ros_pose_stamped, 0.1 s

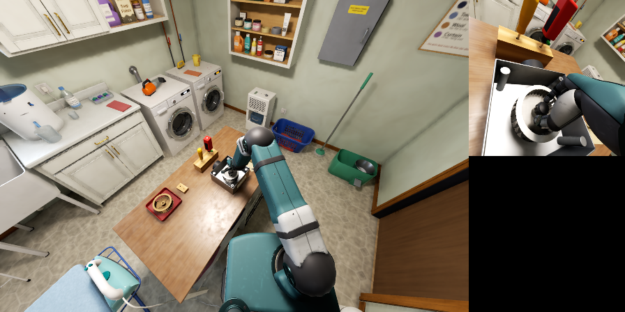R 592 240 76, -9 5 -99, 96 28 -8, 20, tips 15 22 124, 15 71 125, 7 43 69. Base. Camera 16 178 955, 63 4 -78, 6 -100 0
pose: {position: {x: 0.5919, y: 0.2396, z: 0.0758}, orientation: {x: -0.601, y: -0.798, z: 0.008, w: 0.052}}
gripper: {position: 0.0202}
thumb: {thumb_x: 0.0149, thumb_y: 0.0222, thumb_z: 0.1241}
index: {index_x: 0.0149, index_y: 0.0714, index_z: 0.1255}
middle: {middle_x: 0.0069, middle_y: 0.0434, middle_z: 0.0689}
base: {forward: 0.0000, left: 0.0000, turn_left: 0.000}

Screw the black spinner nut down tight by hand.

pose: {position: {x: 0.5909, y: 0.2408, z: 0.0762}, orientation: {x: -0.442, y: -0.893, z: 0.069, w: -0.052}}
gripper: {position: 0.0204}
thumb: {thumb_x: 0.0150, thumb_y: 0.0227, thumb_z: 0.1241}
index: {index_x: 0.0149, index_y: 0.0710, index_z: 0.1254}
middle: {middle_x: 0.0059, middle_y: 0.0438, middle_z: 0.0723}
